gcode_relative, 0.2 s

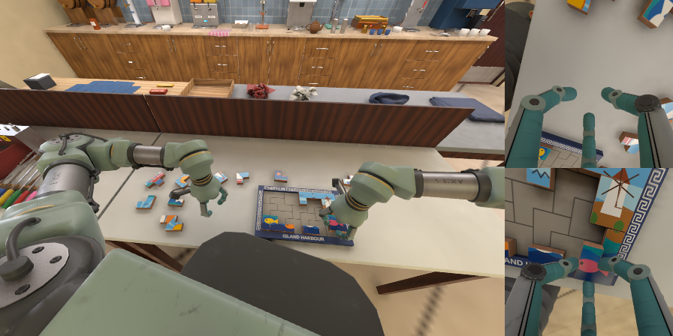R 402 -157 52, 1 0 -100, -4 -100 0, 30, tips 0 -24 146, 19 11 146, -21 12 146. L 337 259 57, 0 0 -100, 31 95 0, 40, tips 0 28 147, 24 -14 146, -24 -14 147. Base. Head 19 48. Camera 99 26 589, 63 22 -75, 32 -95 0

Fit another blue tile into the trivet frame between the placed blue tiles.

T1 G91 G1 X-2.1 Y-0.4 Z-1.1 A0.0 B0.0 C0.0 S15.3
T2 G91 G1 X-4.5 Y64.1 Z-2.2 A-0.6 B-0.1 C6.0 S40.3
